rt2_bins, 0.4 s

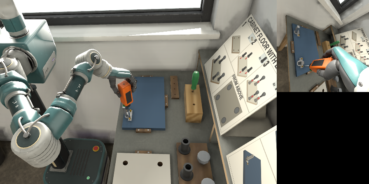R 446 -69 205, 19 -18 -96, 68 73 0, 36, tips 16 21 124, 21 71 125, 4 71 125, -12 70 122, -28 68 110. Base. Camera 608 -721 851, -11 70 -70, 99 10 -6

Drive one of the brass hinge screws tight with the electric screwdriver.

0 128 128 125 128 128 128 200 128 128 128 128 128 128 128 128 128 128 128 128 128 128 128 128 128 128
